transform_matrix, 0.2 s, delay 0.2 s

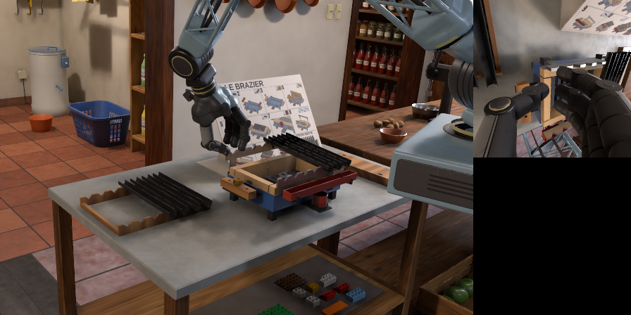R 661 -9 169, -10 -49 -87, -26 -83 50, 8, tips 0 -17 176, 30 15 179, 0 15 178, -30 15 178. Base. Camera -57 1109 599, 50 -80 -33, -84 -54 5
matrix: 0.960 -0.260 -0.105 0.661 -0.277 -0.829 -0.486 -0.009 0.039 0.495 -0.868 0.169; gripper: 0.008; thumb: 0.000 -0.017 0.176; index: 0.030 0.015 0.179; middle: 0.000 0.015 0.178; ring: -0.030 0.015 0.178
base: 0.000 0.000 0.000

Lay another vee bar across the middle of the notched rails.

matrix: 0.961 -0.249 -0.117 0.732 -0.274 -0.817 -0.507 0.075 0.031 0.520 -0.854 0.168; gripper: 0.009; index: 0.030 0.016 0.179; middle: 0.000 0.016 0.178
